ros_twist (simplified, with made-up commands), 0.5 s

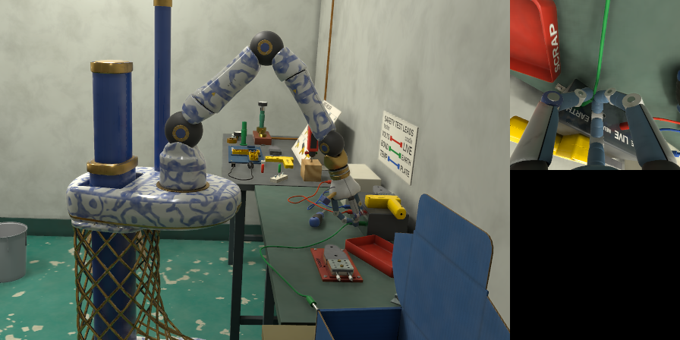R 576 40 46, 34 10 -93, -39 92 -5, 3, tips 0 -12 143, 4 5 141, -5 8 145. Base. Camera 519 -1493 573, -16 96 -25, 98 17 5

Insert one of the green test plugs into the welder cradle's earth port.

twist: {linear: {x: -0.033, y: -0.011, z: 0.007}, angular: {x: 0.00, y: 0.00, z: 0.00}}
gripper: {position: 0.028}
thumb: {thumb_x: 0.000, thumb_y: -0.059, thumb_z: 0.031}
index: {index_x: 0.069, index_y: 0.037, index_z: 0.044}
middle: {middle_x: -0.078, middle_y: 0.043, middle_z: 0.051}
cmd_vel: {linear: {x: 0.002, y: 0.000}, angular: {z: 0.002}}
